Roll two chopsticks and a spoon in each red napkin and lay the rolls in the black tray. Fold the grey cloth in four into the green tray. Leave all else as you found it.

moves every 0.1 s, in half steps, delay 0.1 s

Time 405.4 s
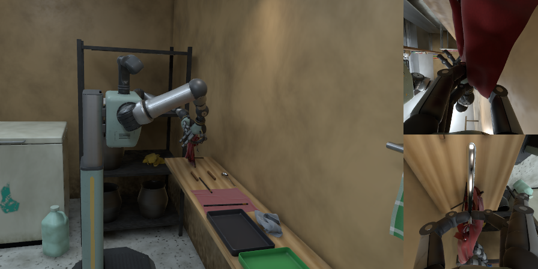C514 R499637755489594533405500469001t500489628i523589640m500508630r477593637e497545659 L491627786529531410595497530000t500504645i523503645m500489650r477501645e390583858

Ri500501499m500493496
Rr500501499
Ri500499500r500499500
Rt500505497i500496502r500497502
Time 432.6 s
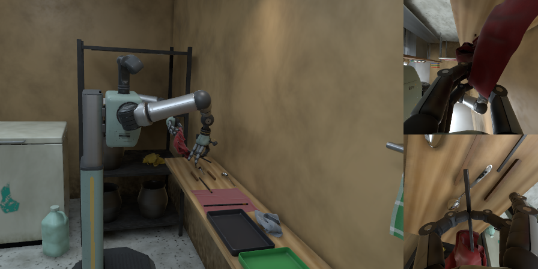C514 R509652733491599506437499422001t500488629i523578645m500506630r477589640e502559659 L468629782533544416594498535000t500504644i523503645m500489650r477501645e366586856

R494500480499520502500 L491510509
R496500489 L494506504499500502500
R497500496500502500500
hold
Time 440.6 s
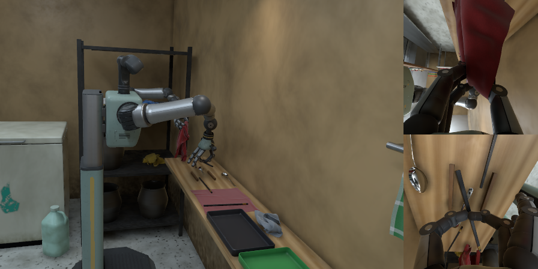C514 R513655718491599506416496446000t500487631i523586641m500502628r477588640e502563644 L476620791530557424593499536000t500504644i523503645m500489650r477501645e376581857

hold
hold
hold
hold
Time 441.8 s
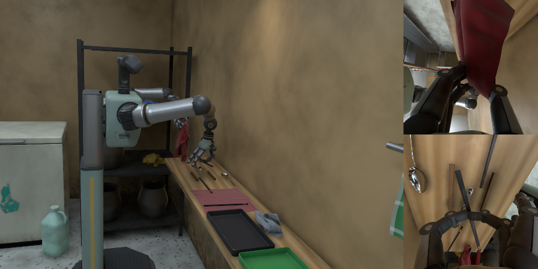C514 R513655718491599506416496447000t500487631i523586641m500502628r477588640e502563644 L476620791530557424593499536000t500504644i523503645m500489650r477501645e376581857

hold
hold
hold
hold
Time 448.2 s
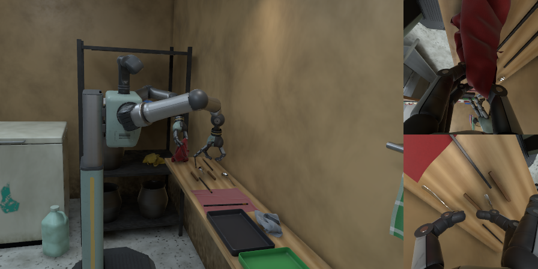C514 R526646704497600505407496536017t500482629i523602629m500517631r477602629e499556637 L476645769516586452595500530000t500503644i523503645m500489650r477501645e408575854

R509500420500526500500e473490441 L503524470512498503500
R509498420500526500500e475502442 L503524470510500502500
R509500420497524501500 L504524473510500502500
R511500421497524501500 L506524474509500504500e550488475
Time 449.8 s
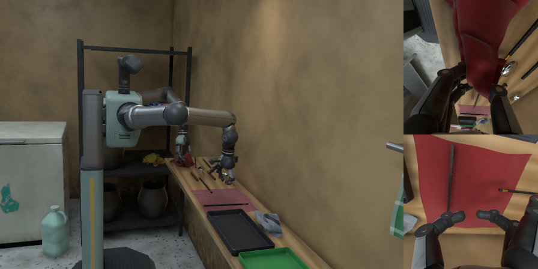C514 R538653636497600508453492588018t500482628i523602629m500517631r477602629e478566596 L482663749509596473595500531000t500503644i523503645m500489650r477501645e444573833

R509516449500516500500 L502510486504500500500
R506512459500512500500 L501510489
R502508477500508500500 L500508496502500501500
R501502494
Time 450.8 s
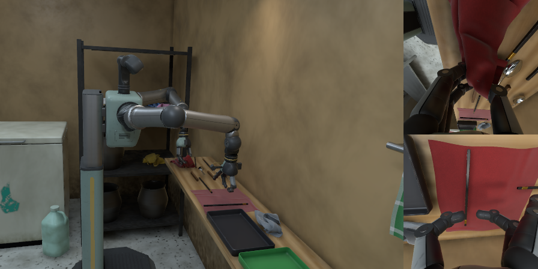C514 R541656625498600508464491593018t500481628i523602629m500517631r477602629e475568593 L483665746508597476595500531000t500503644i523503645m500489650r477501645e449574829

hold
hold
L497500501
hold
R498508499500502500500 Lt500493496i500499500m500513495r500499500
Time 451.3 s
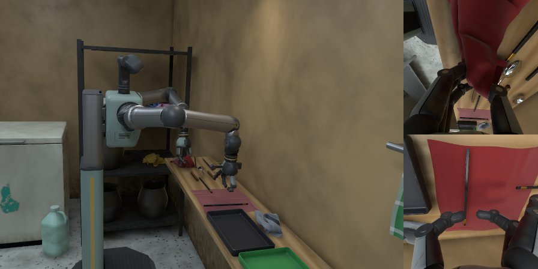C514 R541656626498600508464491593018t500481628i523602629m500517631r477602629e476568594 L483665746508597476595500531000t500503644i523503645m500489650r477501645e449574829

R497524496499508502500 Lt500500498i500494501m500508496r500494501
R498538495499512502500 Lt500502500i500492502m500507497r500494502
R498546495500514500500 Lt500507501i500489502m500501497r500490502
R498546495500514500500 Lt500505501i500494501m500504497r500495501
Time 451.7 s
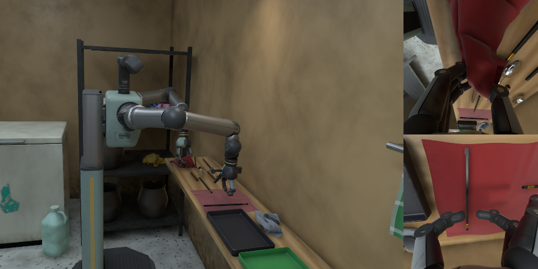C514 R541663625497600508472491595018t500481628i523602629m500517631r477602629e476571594 L483665746508597476595500531000t500506644i523496646m500490648r477495646e448574829

R498540495500512500500 Lt500508501i500493500m500500497r500494500
R499536497500508500500 Lt500503500i500497500m500500499r500498500
R498530499e505516503 Lt500505500i500495500m500495500r500495500
R497524501e504512502 Lt500502500m500497501r500497501
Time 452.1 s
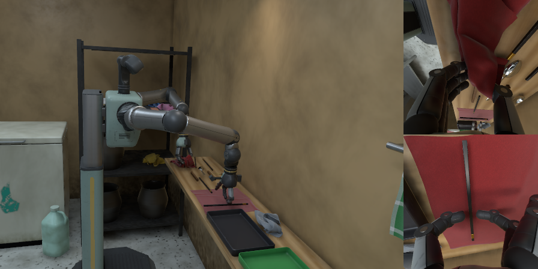C514 R541671624497600508478491597018t500481628i523602629m500517631r477602629e478574594 L483665746508597476595500531004t500512645i523490646m500490646r477490646e448574829

R497518501e504512502 Lt500505500i500494500m500494500r500494500
R497514501 Lt500503500i500497500m500497500r500497500
R497512501 Lt500505500i500495501m500495500r500495500
R499508502 L497496501t500502500i500498500m500498500r500498500
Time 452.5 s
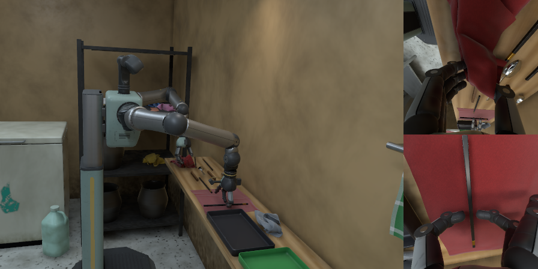C514 R541674624497600508477491597018t500481628i523602629m500517631r477602629e478576594 L483665746508597476595500531013t500516645i523486646m500486646r477486647e448574829

R497506501 L498486499t500505500i500495500m500495500r500495500
R497504501 L500476496t500503500i500498500m500497500r500498500
L499472493t500505500i500495500m500495500r500495500
L500478496t500508500i500493500m500493500r500493500
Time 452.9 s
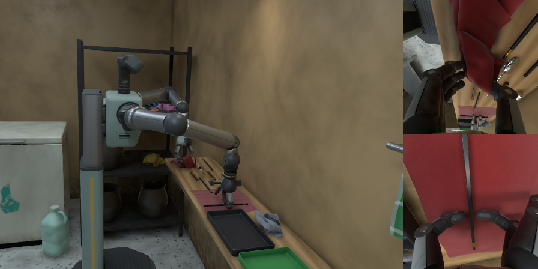C514 R541676624497600508477491597018t500481628i523602629m500517631r477602629e478577594 L483660745508597476595500531022t500521645i523481646m500481646r477481647e448571828

L498490499t500510500i500490500m500490500r500490500
Lt500512500i500489500m500489500r500489500
Li500491500m500491500r500491500
hold
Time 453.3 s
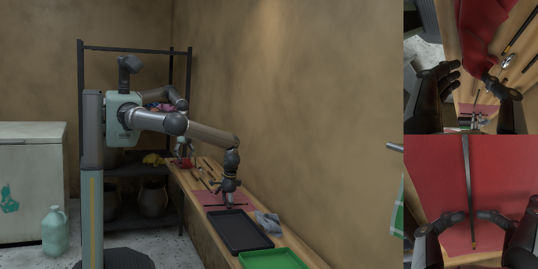C514 R541676624497600508477491597018t500481628i523602629m500517631r477602629e478577594 L483658745508597476595500531043t500531645i523471646m500471646r477471647e448570828

L497502501
hold
hold
hold
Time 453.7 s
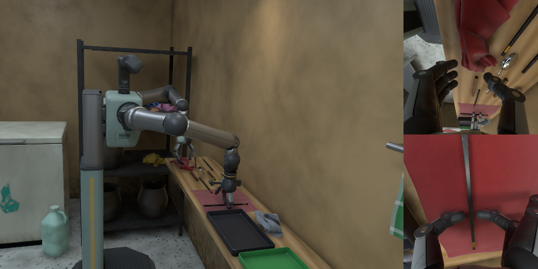C514 R541676624497600508477491597018t500481628i523602629m500517631r477602629e478577594 L483658745508597476595500531050t500534645i523467646m500467646r477467647e448570828

Rt500504500m500496500
Rt500505500m500495500
Rm500495500
Rt500504500m500495500
Rm500495500
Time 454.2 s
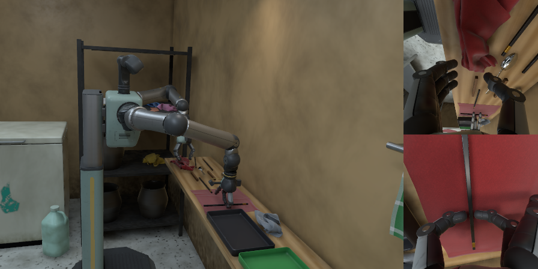C514 R541676624497600508477491597010t500485629i523602629m500513631r477602629e478577594 L483658745508597476595500531050t500534645i523467646m500467646r477467647e448570828

Rt500503500m500495500
Rt500504500m500495500
Rt500501500m500499500
Rt500500499i500499501m500497498r500499501
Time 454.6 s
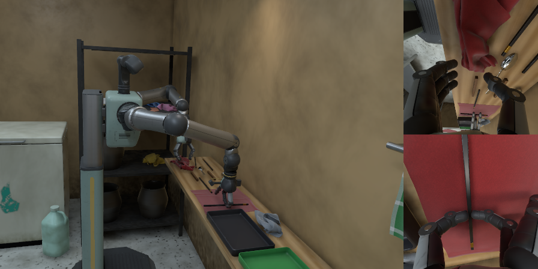C514 R541675624497600508477491597002t500488629i523602629m500508631r477602629e478577594 L483658745508597476595500531050t500534645i523467646m500467646r477467647e448570828

Rt500502498i500495504m500495496r500496504
Ri500494505r500494505
Rt500503498i500494505m500495497r500494505
Ri500494505m500496499r500494505
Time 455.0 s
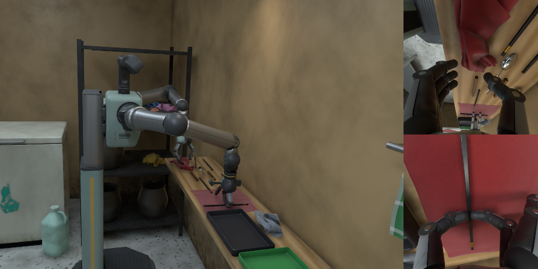C514 R541675624497600508477491597002t500487629i523598633m500507630r477599632e478577594 L483658745508597476595500531050t500534645i523467646m500467646r477467647e448570828

Ri500494505r500494505
Rr500493505
R497498501r500497502 L496498500t500503500i500497500m500498500r500498500
R497490501 L491494500t500501500i500499500m500500501r500500499
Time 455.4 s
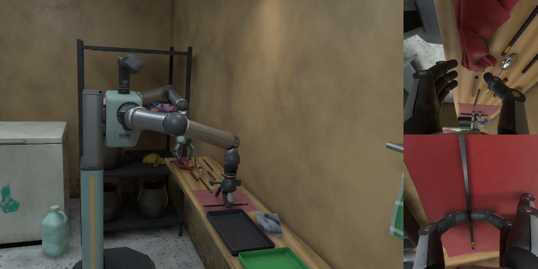C514 R541675624497600508477491597002t500488629i523592638m500507630r477591639e478577594 L483658745508597476595500531050t500534645i523467646m500467646r477467647e448570828

R497484501r500498501 L487488498t500503500i500497500m500497500r500497500
R497480501 L486482498t500504500i500496500m500496500r500496500
R499480502t500503499m500495498r500496502 L484468506504500500500
R497480501r500496502 L478452518510500502500e488454497
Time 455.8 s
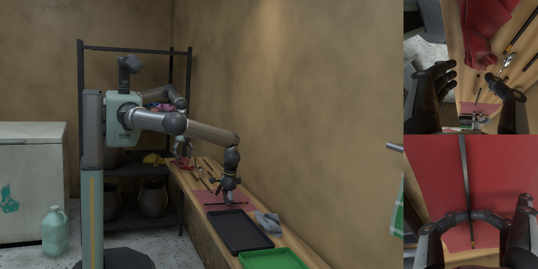C514 R541672624497600508477491597001t500488628i523591639m500507631r477589640e477576594 L481655745508597476595500531055t500537645i523464646m500464647r477465647e448569829

R497482501 L476442528514500504500e484444497
R497482501t500504498m500495497r500496502 L475440535515500505500e478434494
R497488501 L480456528511500505500e482446491
L490482513505500503500
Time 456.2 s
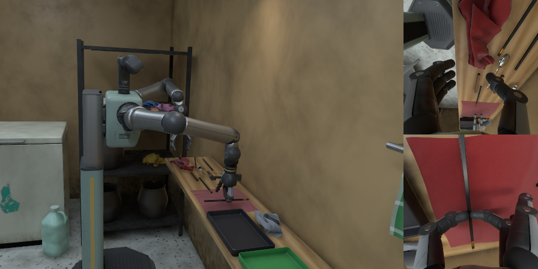C514 R541668624497600508477491597001t500488629i523591639m500507631r477584642e477575593 L476642751506599486595499531059t500539645i523462646m500462647r477463647e443555828

R499500502
hold
hold
R495500502500496500500
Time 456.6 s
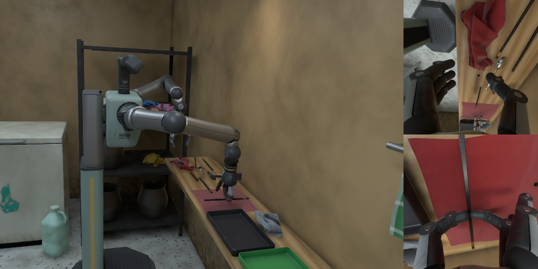C514 R541668624497600508477491597001t500488629i523591639m500507631r477583643e477574593 L476641752505599487595500531059t500539645i523462646m500462647r477463647e443554828

R494500504498488499500
R493500506499484497500
R492498507501482498500
R492498507500478500500
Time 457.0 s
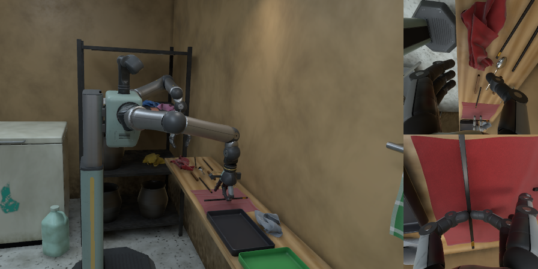C514 R540668625497600508470492595001t500488629i523591639m500507631r477583643e477574593 L476641752505599487595500531059t500539645i523462646m500462647r477463647e443554827

R492498507498476499500
R491500509499476497500
R489498508499474497500
R489498508499474497500
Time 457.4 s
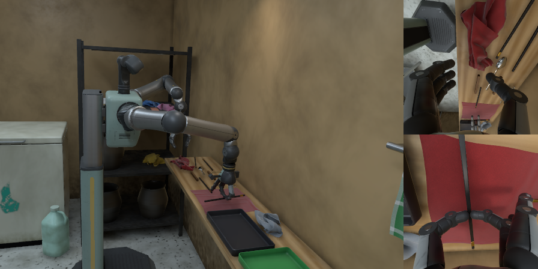C514 R539667627497600507452493587001t500488629i523591639m500507631r477583643e476574593 L476641752505599487595500531059t500539645i523462646m500462647r477463647e443554827

R489498510498472499500
R489498510498470499500
R490498511500470500500
R489500510500470500500
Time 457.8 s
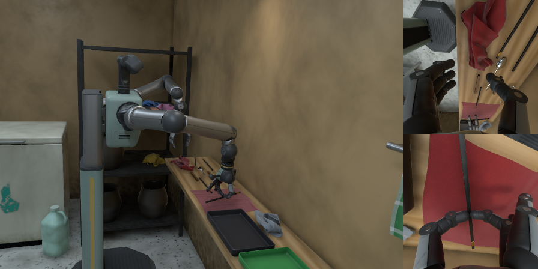C514 R537667628497600505436494577001t500488629i523591639m500507631r477583643e476574593 L476641752505599487595500531059t500539645i523462646m500462647r477463647e443554827

R489500510499468497500
R489498510499468497500
R489498510500468500500
R489498510500468500500e501488503
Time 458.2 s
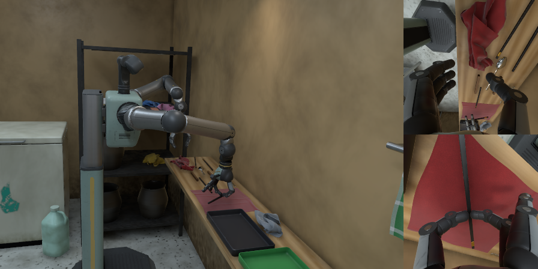C514 R535666630496600504418495556001t500488629i523591639m500507631r477583643e476573593 L475641752505599487595500531059t500539645i523462646m500462647r477463647e443554827

R487500509500468500500
R489498510498468499500
R487500509498466499500
R489498510500468500500
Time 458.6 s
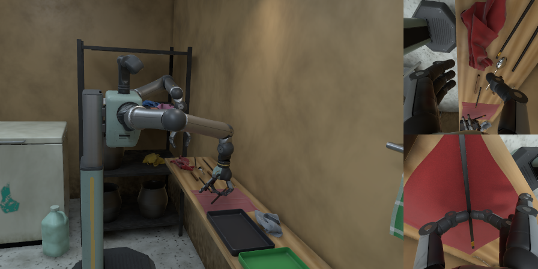C514 R532666632496600502406495534001t500488629i523591639m500507631r477583643e476572594 L476641752505599487595500531059t500539645i523462646m500462647r477463647e443554827

R488498507500470500500
R488500507500470500500
R488500507499470502500
R488502506499470502500
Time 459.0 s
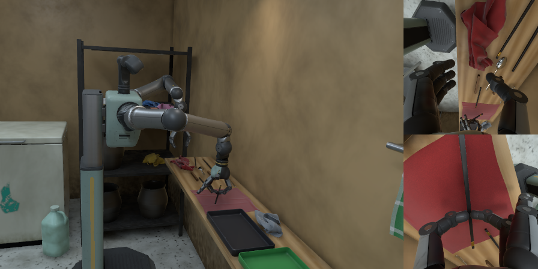C514 R530666634495600501401495514001t500488629i523591639m500507631r477583643e476572594 L476641752505599487595500531059t500539645i523462646m500462647r477463647e443554827

R488504506499468502500
R487508505499468502500
R484512506501466503500e506494507
R485516504501468503500
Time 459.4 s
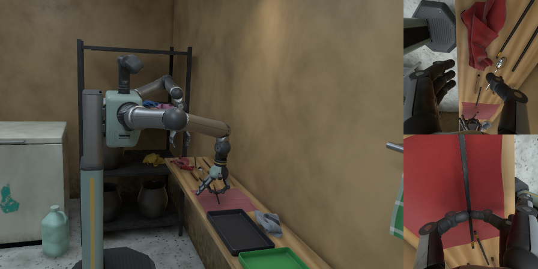C514 R528667635493600499401493489001t500488629i523591639m500507631r477583643e477571594 L476641752505599487595500531059t500539645i523462646m500462647r477463647e443554827

R488518503499474502500
R490522502499482502500
R495522502
R497522501500498500500
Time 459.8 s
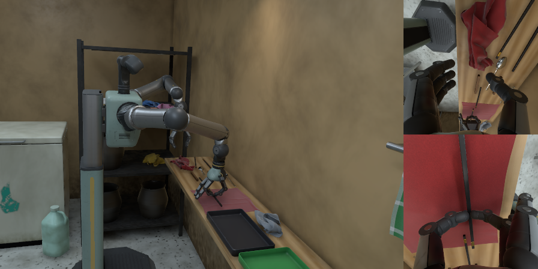C514 R526671635492600497405491469001t500488629i523591639m500507631r477583643e479571596 L476641752505599487595500531059t500539645i523462646m500462647r477463647e443554827

R497522501
R497514501t500502499m500497498
Rt500499500m500500501
Rm500501500
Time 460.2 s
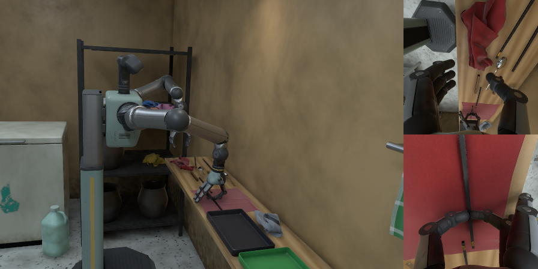C514 R526675635492600497405491469001t500488629i523591639m500507631r477583643e479572596 L476641752505599487595500531059t500539645i523462646m500462647r477463647e443554827

hold
R498502499t500498500i500501499m500503500r500502499
Rt500495500i500506495m500507500r500511494
Rt500493500i500507495m500509500r500515491
